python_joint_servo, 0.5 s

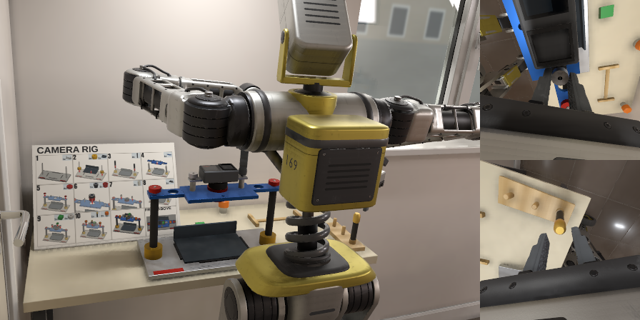R joints 99 90 -125 128 -107 70 101, 282 -359 148, 0 0 -100, -87 -50 0, 36. L joints 94 20 -93 114 -88 87 -19, 335 17 263, 0 0 -100, 92 -39 0, 25. Torso joints 477. Base. Camera -772 477 668, 88 -36 -30, -35 -93 8
right.servo_j([1.729, 1.576, -2.184, 2.233, -1.862, 1.216, 1.758])
right.gripper.move(0.036)
left.servo_j([1.635, 0.349, -1.629, 1.992, -1.528, 1.515, -0.335])
left.gripper.move(0.025)
torso.move(0.477)
base.move(0.000, 0.000, 0.000)

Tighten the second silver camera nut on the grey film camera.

right.servo_j([1.722, 1.570, -2.190, 2.227, -1.868, 1.205, 1.760])
left.servo_j([1.636, 0.349, -1.640, 1.994, -1.537, 1.503, -0.046])
left.gripper.move(0.040)
torso.move(0.480)
